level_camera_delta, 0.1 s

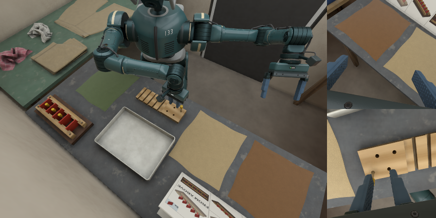R 28 665 406, 0 100 0, -82 0 57, 28. L 427 526 346, -8 74 -67, -99 0 12, 110. Base. Camera 1576, -3 87 49, 100 4 0

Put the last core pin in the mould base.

R531507502499500500500 L500500500500500500500 B500500500
